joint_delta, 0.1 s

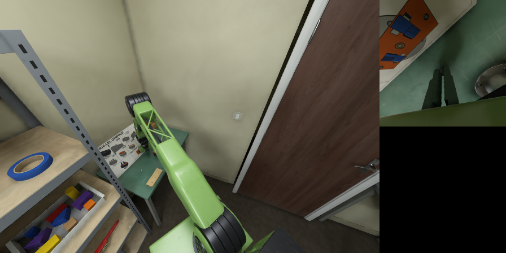R joints -3 69 90 0 22 -1, 931 50 5, 0 0 -100, 9 -100 0, 8. Torso joints 868. Base. Camera 12 148 1002, 66 -43 -61, -54 -84 0

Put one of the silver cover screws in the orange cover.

R500497502500501500492 B500500500
